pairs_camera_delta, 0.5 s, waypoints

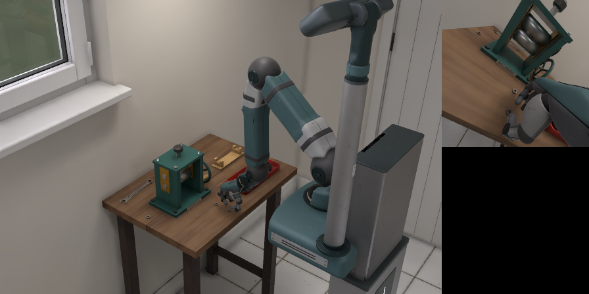R 33 219 2051, 0 86 52, -66 -39 64, 13, tips 18 27 106, 17 67 107, 6 43 74. Base. Camera 1266, 0 -85 -52

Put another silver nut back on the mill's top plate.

position x=+0 y=+14 z=+9 rotation rx=+0.1 ry=+0.1 rz=+0.0 thumb thumb_x=+0 thumb_y=+0 thumb_z=+0 index index_x=+0 index_y=+0 index_z=+0 middle middle_x=+0 middle_y=+0 middle_z=+0 | base forward=+0 left=+0 turn_left=+0.0
